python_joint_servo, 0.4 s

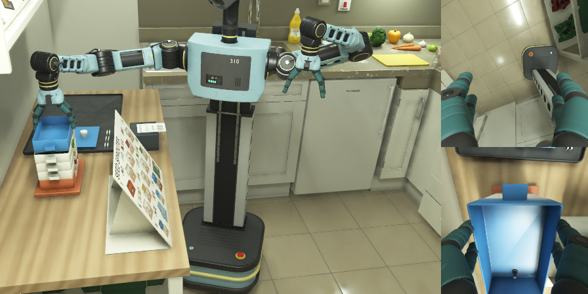R joints 81 60 -56 58 -109 110 61, 511 -525 204, -1 0 -100, -37 93 0, 107, tips 19 -60 131, 19 63 132, -19 62 131, -19 -62 132. L joints 34 109 8 132 -47 108 -50, 260 309 325, 0 0 -100, -8 -100 0, 112, tips 19 66 131, 19 -66 131, -19 -66 131, -19 66 131. Torso joints 703. Base. Camera 1803 262 927, -86 -14 -49, -18 98 4
right.servo_j([1.412, 1.053, -0.973, 1.008, -1.896, 1.915, 1.069])
right.gripper.move(0.107)
right.move_thumb(0.019, -0.060, 0.131)
right.move_index(0.019, 0.063, 0.132)
right.move_middle(-0.019, 0.062, 0.131)
right.move_ring(-0.019, -0.062, 0.132)
left.servo_j([0.590, 1.908, 0.135, 2.309, -0.827, 1.878, -0.876])
left.gripper.move(0.112)
left.move_thumb(0.019, 0.066, 0.131)
left.move_index(0.019, -0.066, 0.131)
left.move_middle(-0.019, -0.066, 0.131)
left.move_ring(-0.019, 0.066, 0.131)
torso.move(0.703)
base.move(0.000, 0.000, 0.000)

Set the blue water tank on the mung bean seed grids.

right.servo_j([1.395, 1.062, -0.971, 1.022, -1.888, 1.902, 1.075])
right.gripper.move(0.091)
right.move_thumb(0.019, -0.043, 0.134)
right.move_index(0.019, 0.038, 0.136)
right.move_middle(-0.019, 0.035, 0.135)
right.move_ring(-0.019, -0.040, 0.136)
left.servo_j([0.591, 1.907, 0.134, 2.309, -0.827, 1.879, -0.876])
